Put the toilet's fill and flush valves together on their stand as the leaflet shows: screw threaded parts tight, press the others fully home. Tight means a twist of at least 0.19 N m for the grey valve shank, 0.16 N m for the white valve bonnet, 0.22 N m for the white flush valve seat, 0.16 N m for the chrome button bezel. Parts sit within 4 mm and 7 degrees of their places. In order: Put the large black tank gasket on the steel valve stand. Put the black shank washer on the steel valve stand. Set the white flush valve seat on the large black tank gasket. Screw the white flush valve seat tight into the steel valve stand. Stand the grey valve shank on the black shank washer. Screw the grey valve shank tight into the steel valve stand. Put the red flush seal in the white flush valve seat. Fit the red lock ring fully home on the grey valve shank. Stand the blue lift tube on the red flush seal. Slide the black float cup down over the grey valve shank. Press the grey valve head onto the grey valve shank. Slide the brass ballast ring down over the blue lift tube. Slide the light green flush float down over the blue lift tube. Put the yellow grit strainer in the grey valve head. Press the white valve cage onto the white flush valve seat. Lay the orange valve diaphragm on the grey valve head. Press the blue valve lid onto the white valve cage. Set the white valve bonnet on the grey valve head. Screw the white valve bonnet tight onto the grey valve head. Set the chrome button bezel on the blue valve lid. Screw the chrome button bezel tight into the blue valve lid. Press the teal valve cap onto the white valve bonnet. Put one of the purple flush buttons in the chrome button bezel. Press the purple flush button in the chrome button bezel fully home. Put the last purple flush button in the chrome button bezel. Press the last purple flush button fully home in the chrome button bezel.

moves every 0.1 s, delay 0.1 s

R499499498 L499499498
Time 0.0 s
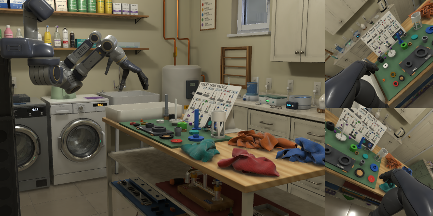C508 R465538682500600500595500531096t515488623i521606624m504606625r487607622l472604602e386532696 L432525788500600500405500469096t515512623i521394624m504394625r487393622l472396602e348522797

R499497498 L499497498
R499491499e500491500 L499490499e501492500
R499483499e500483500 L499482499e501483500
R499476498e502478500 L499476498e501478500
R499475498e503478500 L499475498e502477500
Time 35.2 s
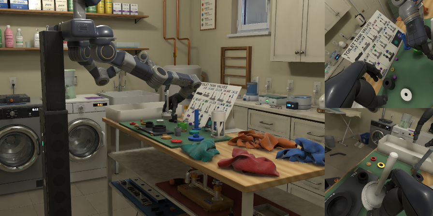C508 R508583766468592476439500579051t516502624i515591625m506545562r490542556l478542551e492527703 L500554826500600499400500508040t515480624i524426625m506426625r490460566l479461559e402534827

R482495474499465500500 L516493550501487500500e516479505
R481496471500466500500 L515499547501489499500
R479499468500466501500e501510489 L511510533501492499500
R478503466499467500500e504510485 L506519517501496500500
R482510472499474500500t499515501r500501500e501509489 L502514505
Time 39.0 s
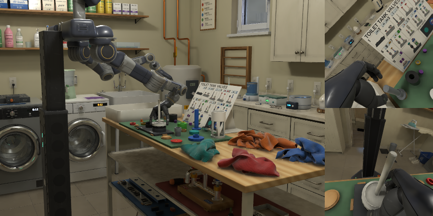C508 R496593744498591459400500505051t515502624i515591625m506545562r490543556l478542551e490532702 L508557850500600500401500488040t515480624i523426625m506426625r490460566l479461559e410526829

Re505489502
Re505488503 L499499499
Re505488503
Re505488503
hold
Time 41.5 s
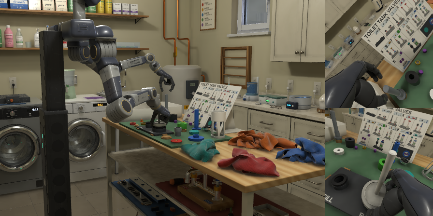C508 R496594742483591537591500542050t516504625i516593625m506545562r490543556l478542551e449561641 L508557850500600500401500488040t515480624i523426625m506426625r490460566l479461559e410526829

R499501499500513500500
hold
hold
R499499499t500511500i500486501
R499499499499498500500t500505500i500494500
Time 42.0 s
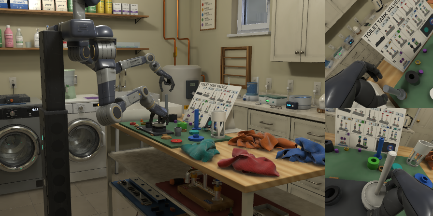C508 R496594743493591541599500516051t515503625i515592625m506545562r490543556l478542551e440565647 L508557850500600500401500488040t515480624i523426625m506426625r490460566l479461559e410525829

R500500500499484500500t500499500i500501500
R501500499500468500500t500498500i500502500
R502500500501460500500t500497500i501503500
R502499500501458500500t500496500i501503500e553472482
R502498501501458500500t500496500i501504500m500499504r500499502l500499501
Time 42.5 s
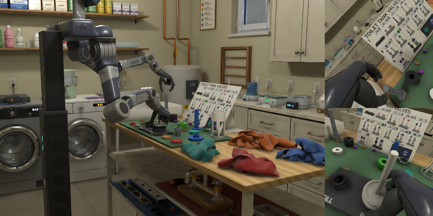C508 R496594743478592534585501553054t515501624i515595625m506545562r490543556l478542551e453559640 L508557850500600500401500488040t515480624i523426625m506426625r490460566l479461559e410526829

R502498502501458500500t500497500i500502500m500499506r500498506l500498505e555468502
R502498503501457500500t500498500r500499504l500499504
R501498504501454500500m500500506r500497504l501498504
R500498504501450500500m500500506r500498504l501499504
R499498504501448501500i500500501l501499504
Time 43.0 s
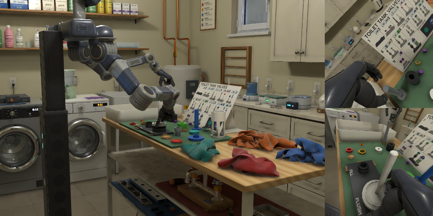C508 R497594743460592507520501598060t515496624i515598625m506544569r490541561l478540555e480544644 L508557850500600500401500488040t515480624i523426625m506426625r490460566l479461559e410526829

R498498504501447501500m500500503
R497498504501447500500r500500502e528473570
R495499503500446500500i500499500r500501501l500500501e519470573
R495499502500446499500r500501501e508472575
R495499501500447499500e497478572
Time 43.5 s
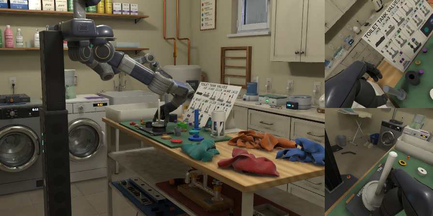C508 R496593744471591471428500570060t515496624i515598626m506544574r490540565l479539559e497531677 L508557850500600500401500488040t515480624i523426625m506426625r490460566l479461559e409526829

R495499500500447500500e488483565
R495500499500447500500e483487555
R496499499500457500500
R498499498500477500500
hold
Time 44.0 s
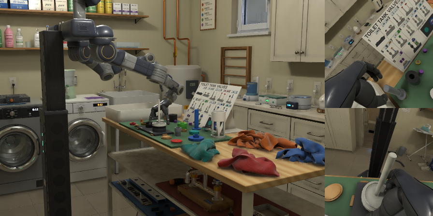C508 R496593745506591460401500483060t515496624i515598626m506544574r490540566l479539560e492522707 L508557851500600500401500488040t515480624i523426625m506426625r490460566l479461559e409525829

hold
hold
hold
Rt500503500i500497500
R499499499500501499500t500505500i500495500
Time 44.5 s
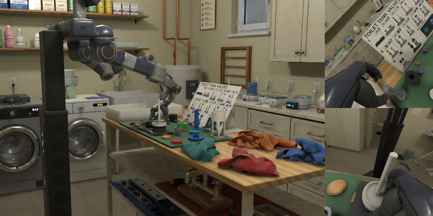C508 R496593744509591460403500477060t515496624i515598626m506544574r490540566l479539560e492522708 L508557850500600500401500488040t515480624i523426625m506426625r490460566l479461559e409526829

R499499498
R499499498500501500500t500505500i500496500
Rt500505500i500501500
R500500498500504500500t500504500i500497500
R501500498500523500500t500508501i500491501m500500498r500500498l500501498
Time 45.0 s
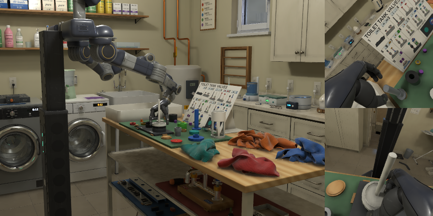C508 R496593744509591460402500479052t515501624i515593625m506544574r490540566l479539560e492522708 L508557850500600500401500488040t515480624i523426625m506426625r490460566l479461559e409526829

R502500498501543500500t501512501i500485501m500500497r500500497l501500497
R503500496501552500500t502513501m500500497l501500497e516512451
R504500495500553500500t502515500m500500497r500500497l501501497e512513440
R503500495500554500500m500500497r500500497l501500497e505518433
R502500495500554500500i501486500m500500497l500500498e495522427
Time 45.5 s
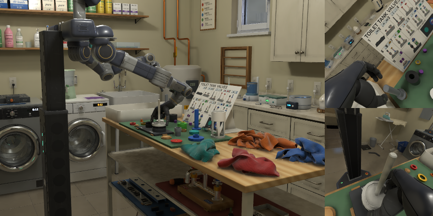C508 R496593744481591464412500548051t514502624i515592626m506544571r490540563l479539556e497527688 L508557850500600500401500488040t515480624i523426625m506426625r490460566l479461559e409526829

R501501494500554500500m500500497r500500497l500500498e484524427
R500501494500554500500e474524430
R499501494500554500500t503512501m500500497r500501497l500501498e467521436
R498501494500554500500e463518444
R497500495501549499500m500500497l500501498
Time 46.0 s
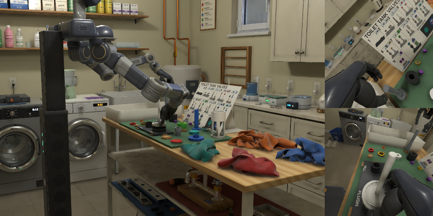C508 R497593743459591497494501600050t514503624i515593625m506544566r490540559l479540553e488539650 L508557850500600500401500488040t515480624i523426625m506426625r490460566l479461559e409526829

R496500495501544499500t501512500m500501498r499501499
R496501496500541500500
R495501497500539500500
R495500498500538500500m500500499r500501499l500501500
R495501498500539500500
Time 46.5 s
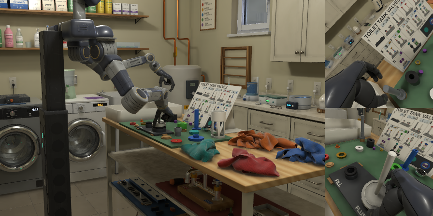C508 R496594742471591528569500572050t516503625i515593625m506545563r490542557l478541551e466549635 L508557850500600500401500488040t515480624i523426625m506426625r490460566l479461559e410526829

R495501499499541500500
R496500499499539500500
R497499500500524499500
R499499500500509499500
hold
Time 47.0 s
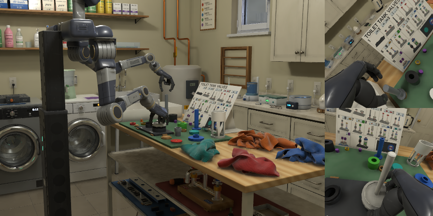C508 R496593743494591541599500515051t515503624i515592625m506545562r490542556l478542551e441565647 L508557850500600500401500488040t515480624i523426625m506426625r490460566l479461559e410526829

hold
Rt502510501i501490501
Rt500503500i500497500
Rt500499500i500501500
Rt500498500i500502500
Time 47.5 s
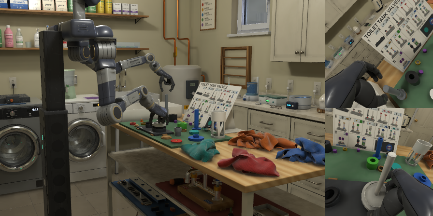C508 R496593743494591541599500514052t515502624i515592625m506545562r490542556l478542551e440565647 L508557850500600500401500488040t515480624i523426625m506426625r490460566l479461559e410526829

Rt500497500i500503500
Rt500496500i500504500
Rt500496500i500504500m500499505r500500503l501498502
Ri500502500m500499506r500499504l500499503
Rt501499500m500500506r500498507l501498506
Rm500500506
R499500499500497500500m500500506r500500504l500500503
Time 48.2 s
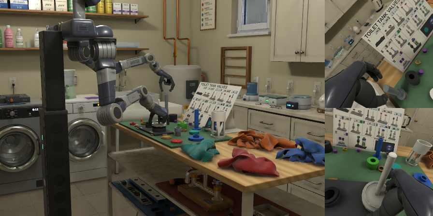C508 R496593743494591541599500514060t514495624i515598625m506544568r490541560l478540554e440565648 L508557850500600500401500488040t515480624i523426625m506426625r490460566l479461559e410526829

R500501499499482500500r500500502l500500502
R501501499499467500500r500500502l500500502
R502500499500461500500
R503498500501460500500e555468479
R503498501501460500500r500500501e553468490
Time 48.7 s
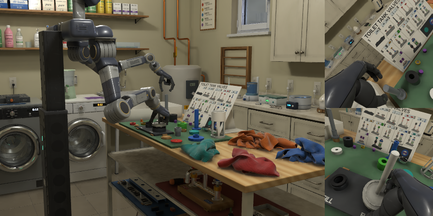C508 R496594743479592534586501552060t515496624i515598625m506544574r490540565l479539559e453559639 L508557850500600500401500488040t515480624i523426625m506426625r490460566l479461559e410526829

R502498502501459500500e552468501
R502498503501458500500
R501498503501456501500
R500498504501452501500
R499498504501448500500
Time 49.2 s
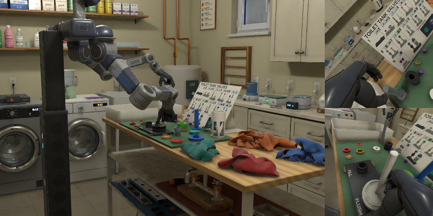C508 R496594743461592509525501597060t515496624i515598625m506544574r490540566l479540559e480543642 L508557850500600500401500488040t515480624i523426625m506426625r490460566l479461559e410525829

R498498504501447500500
R497498504501447500500e530475569
R497499504501446500500e521474574
R496499503500446500500e510473576
R495499502500447500500e499476575
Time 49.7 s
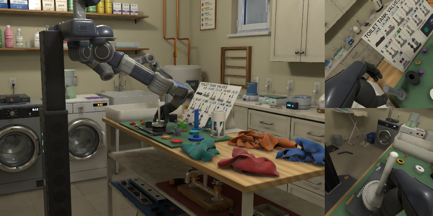C508 R496594744470591473432500574060t515496624i515598625m506544574r490540566l479540559e497531675 L508557850500600500401500488040t515480624i523426625m506426625r490460566l479461559e409526829

R495498500500447500500e489481568
R495499499500447499500e485485558
R496500499500453499500
R498499498500473500500
hold
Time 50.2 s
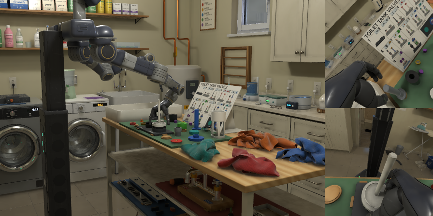C508 R496593744506592460401500487060t515496624i515598625m506544574r490540566l479540559e493522706 L508557851500600500401500488040t515480624i523426625m506426625r490460566l479461559e409526829

R500500497500499500500
hold
hold
hold
Rt500503500i500497500
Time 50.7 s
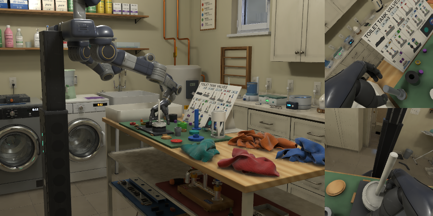C508 R496593744508591460402500479060t515496624i515598625m506544574r490540566l479540559e492522708 L508557850500600500401500488040t515480624i523426625m506426625r490460566l479461559e409526829

R498499498500501500500t500506500i500494500
Rt500506500
Rt500506500i500494500
R499500498500501500500t500502500i500498500
R500500499500505500500t500507501i500493501m500500499r500500499
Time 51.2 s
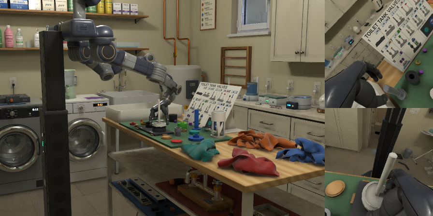C508 R496593744508591460402500480052t515500624i515592625m506544574r490540566l479540559e492522707 L508557850500600500401500488040t515480624i523426625m506426625r490460566l479461559e409526829

R501499499500523499500t501512501i501488501m500500497r500500497l500500497
R502500498500542499500t501515501i501485501l501500497
R504500497501551500500m500500497r500500497e515512450
R504500496501553500500t501515500m500500497r500500497l501501498e512514439
R503500495500554500500m500500497l500500498e504518431
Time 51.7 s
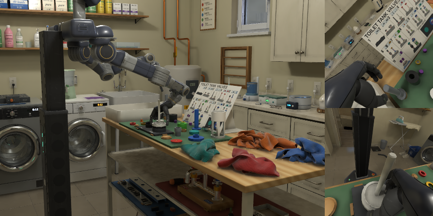C508 R496593744487591461405500532051t515502624i516591626m506544571r490540563l479540557e496525694 L508557851500600500401500488040t515480624i523426625m506426625r490460566l479461559e409526829

R502500494500554500500m500500497r500500497l500500498e495521427
R501501494500554500500m500500497r500500497l500500498e485522427
R500501494500554500500e475522430
R499501494500554499500t503513500i500485500m500500497r500501497l500501498e467520436
R499501494500553499500e464517445
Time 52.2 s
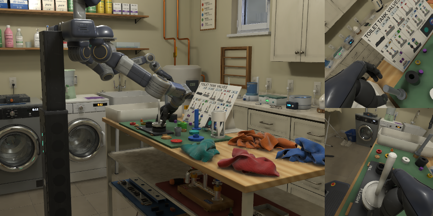C508 R497593744460591490476501597050t514503624i516592626m506544566r490540559l479540553e492536656 L508557850500600500401500488040t515480624i523426625m506426625r490460566l479461559e409526829

R498501495500547500500e467512458
R497501496500541500500m500501498r500501499l500501499
R496501496500538499500
R495501497500537499500
R495500497500536500500r499501499
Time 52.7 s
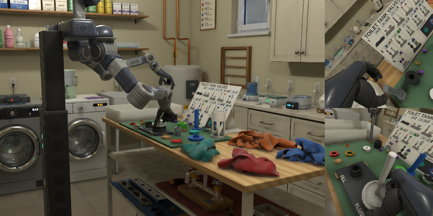C508 R496594743467591523558500582050t516503624i515592625m506545563r490542557l478542551e474544635 L508557850500600500401500488040t515480624i523426625m506426625r490460566l479461559e410526829

R495501497499537500500
R495501498499539500500
R495500498499540500500
R497499499499529500500
R498499500499513500500
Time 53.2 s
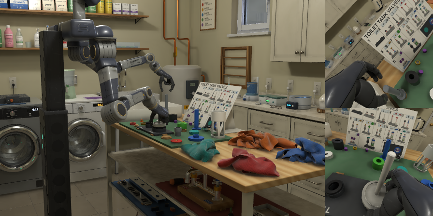C508 R496594743490591540597500524050t516503624i515592625m506545563r490542556l478542551e444563644 L508557850500600500401500488040t515480624i523426625m506426625r490460566l479461559e410526829

hold
hold
Rt502512501i501486501
Rt500505501i500494501
R499500499t499500500i500501500
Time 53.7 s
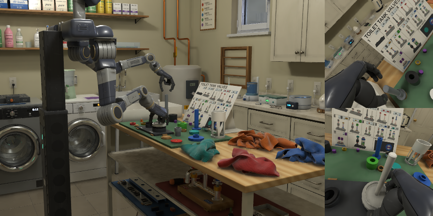C508 R496594743495591541599500513051t515502624i515592625m506545563r490542556l478542551e441565648 L508557850500600500401500488040t515480624i523426625m506426625r490460566l479461559e410525829

Rt500499500i500502500
Rt500497500i500503500
Rt500496500i500504500
Rt500494500i500504500m500499504r500498502l500499501
Rt500496500m500498507r500498506l501498505
Rt500499500m500498508l500499503
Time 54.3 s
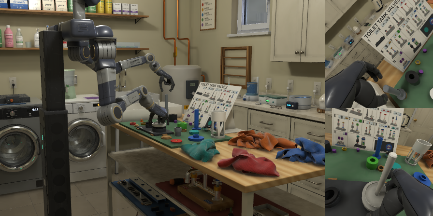C508 R496594743495591540599500513060t515496624i515598625m506544565r490541557l478541552e441565648 L508557850500600500401500488040t515480624i523426625m506426625r490460566l479461559e410526829

R500500499500488500500i500499500m500500506l501498504
R501501499500471500500m500501504r500500502l501498503
R502501499500461500500m500501503r500500502
R503499500500460500500m500500502r500500502l500500502
R503498501501461500500r500500502e556466486
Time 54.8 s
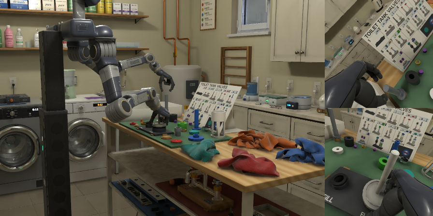C508 R496595743478592533585501553059t515496624i515597625m506544573r490540563l479538558e452559640 L508557850500600500401500488040t515480624i523426625m506426625r490460566l479461559e410526829

R502498502501461500500r500500502e549468497
R501498502501460500500r500500502l500500501
R502498503501459500500
R501498503501456500500
R500498504501450500500
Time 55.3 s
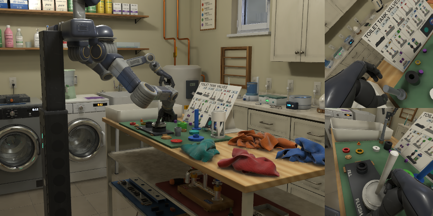C508 R496594743461592509526501597059t515496624i515597625m506543574r490540566l478539559e479542640 L508557850500600500401500488040t515480624i523426625m506426625r490460566l479461559e410525829

R499499504501446500500
R498499504501444501500
R496498504501444501500e525475576
R495498504500444500500e515472579
R496499502500444499500e503474579
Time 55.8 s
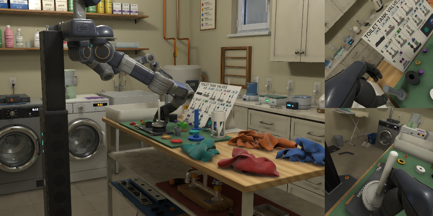C508 R496594744470591472431500573059t515496624i515597625m506543574r490540566l478539559e496532672 L508557850500600500401500488040t515480624i523426625m506426625r490460566l479461559e409526829

R495499501500444500500e490479574
R495499500500444500500e482485564
R495499498500444499500e482488550
R496499497500455499500e487493532
R498500497499477500500e491498516
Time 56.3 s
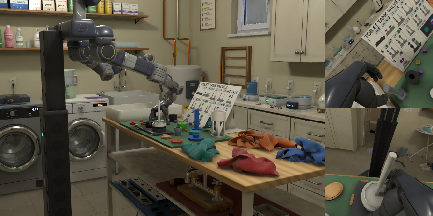C508 R495594745509592461402500478059t515496624i515597625m506543574r490540566l478539559e493522706 L508557851500600500401500488040t515480624i523426625m506426625r490460566l479461559e409526829

hold
R500500497500499500500
hold
hold
hold
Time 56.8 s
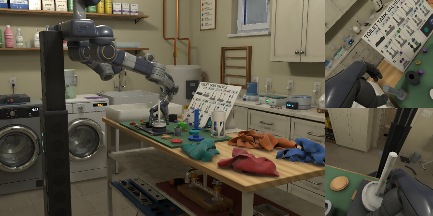C508 R496594744513591461406499467059t515496624i515597625m506543574r490540566l478539559e491521710 L508557850500600500401500488040t515480624i523426625m506426625r490460566l479461559e409526829

Rt500504500i500496500
R499500498500501499500t500505500i500494500
Rt500505500
R500500498501501500500t500505500i500495500
Rt500502500i500498500
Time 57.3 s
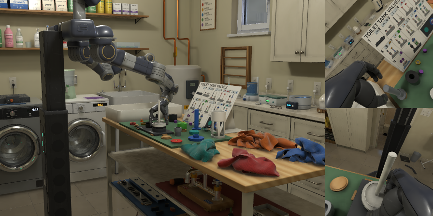C508 R496594744514591461405500467052t515500624i515592625m506543574r490540566l478539559e491521709 L508557850500600500401500488040t515480624i523426625m506426625r490460566l479461559e409526829

R500499499500505500500t500506501i500493501m500500499r500500499
R501499499500524500500t501511501i501488501m500500497r500500497l501501498
R502499498500544500500t501513501i501485501l501501497e512506475
R504500497500554500500t501513500m500500497r500500497
R504500496500556500500t501514500m500500497r500500497l501501498
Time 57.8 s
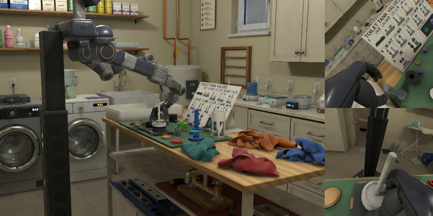C508 R496594744496591459401500512050t514502625i515591626m506544571r490540563l479539557e494523703 L508557851500600500401500488040t515480624i523426625m506426625r490460566l479461559e409526829

R503500495501556500500t502513500m500500497l501501498e510517430
R502500495501556500500m500500497r500500497l500500498e501518425
R501501494500556500500m500500497l500500498e489521423
R501501494500556500500m500500497r500501497l500500498e478523426
R500501494500556499500e469521431
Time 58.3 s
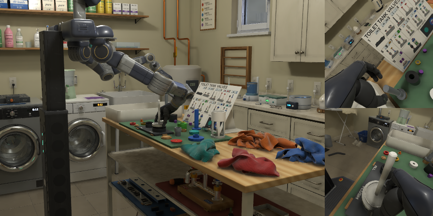C508 R497594744463591483461501592049t514503624i515591626m506544567r490540560l479540554e496532666 L508557850500600500401500488040t515480624i523426625m506426625r490460566l479461559e409526829

R498501494500555499500m500500497r500501498l500501498e465516439
R497500494501549500500e469510453
R497500495501541500500m500501498r500501498e474507467
R496501497500537500500e474511479
R495500497500536500500e466523489
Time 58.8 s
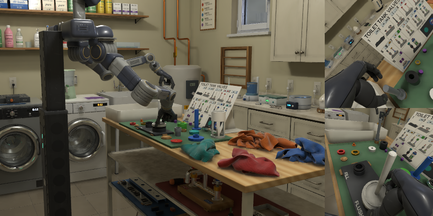C508 R497594743464591519548500588049t515503624i516592626m506544563r490542557l478541552e480539637 L508557850500600500401500488040t515480624i523426625m506426625r490460566l479461559e410526829

R495500497500535500500e454536500
R495501498499535500500i500485500r500501499l500501499
R495501498499537500500
R495501498499539500500
R496500499499537499500
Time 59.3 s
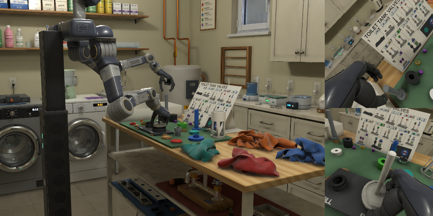C508 R496594743484591538593500538050t515503624i515592625m506545563r490543556l478542551e453558638 L508557850500600500401500488040t515480624i523426625m506426625r490460566l479461559e410526829

R497499500499523499500
hold
hold
hold
R498499499500500500500t502509501i500490501
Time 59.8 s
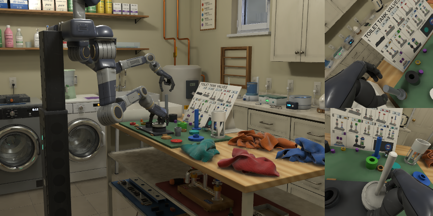C508 R496594743496591540599500511050t515502624i515591625m506545563r490543556l478542551e441565647 L508557850500600500401500488040t515480624i523426625m506426625r490460566l479461559e410525829

Rt500503500i500497500
Rt500499500i500501500
Rt500497500i500502500
Rt500496500i500503500
Rt500495500i500504500m500500501r500500501
Rt500496500i500504500m500499505r500497503l500499501
Rm500500506r500498506l501498505
R500500499500496500500m500500506r500499504l500498504
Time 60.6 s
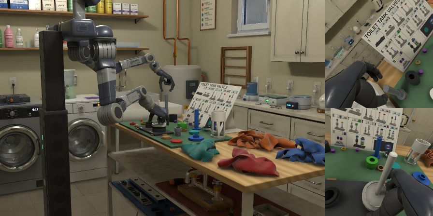C508 R496594743496591540599500511059t515496624i514597625m506544564r490542557l478542551e441565647 L508557850500600500401500488040t515480624i523426625m506426625r490460566l479461559e410526829

R501501499500481500500i501500500m500500506r500500507l501498506
R502501499500466500500m500499505
R503500499500461500500l501499504
R503498500501461500500m500500502
R503498501501462500500e560458487
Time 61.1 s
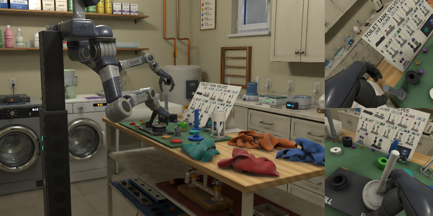C508 R496595743479592534586501550060t515495624i515598625m506543573r490540565l479539558e455557638 L508557850500600500401500488040t515480624i523426625m506426625r490460566l479461559e410526829

R503498501501463500500e549466500
R501498502501464500500
R501497503501463500500
R501498503500458500500
R500499503500451500500
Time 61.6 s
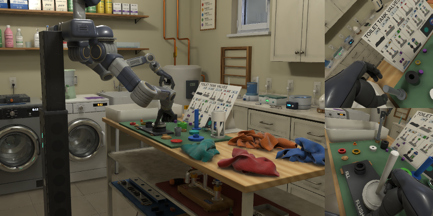C508 R496595743462592513534501594060t515495624i515598625m506544574r490540566l479539559e481540639 L508557850500600500401500488040t515480624i523426625m506426625r490460566l479461559e410526829

R499499504501447501500
R498498505501446501500
R496498504501446500500e523477573
R495499503501447500500e514475576
R496499502500447500500e503476577
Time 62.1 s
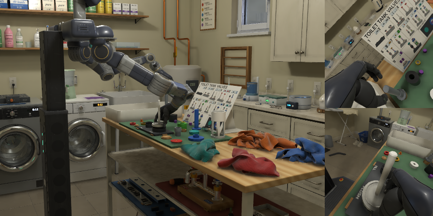C508 R496594744467591476442500581060t515495624i515598625m506544574r490540566l479539559e497531670 L508557850500600500401500488040t515480624i523426625m506426625r490460566l479461559e410526829

R495499501500446500500e492480573
R495499500500446499500e485485566
R495499499500446499500e482488554
R495499498500446499500e484489540
R496500496500447500500
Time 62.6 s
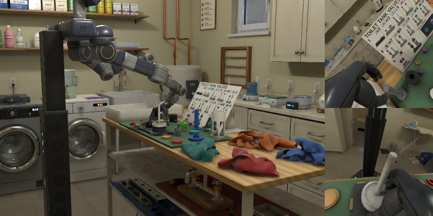C508 R496594744502592460400500494060t515495624i515598625m506544574r490540566l479539559e493522705 L508557851500600500401500488040t515480624i523426625m506426625r490460566l479461559e409526829

R497499496499463500500
R499499497499484500500
R500500498
hold
hold
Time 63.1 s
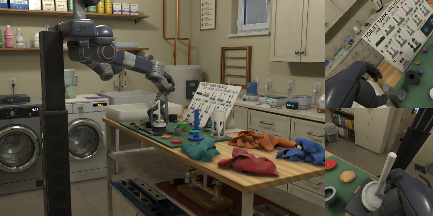C508 R495594744523591466418499443060t515495624i515598625m506544574r490540566l479539559e490519712 L508557850500600500401500488040t515480624i523426625m506426625r490460566l479461559e409526829

hold
Rt501505500i500494500
hold
R499499498501501500500t500505500i500494500
Rt500505500i500494500
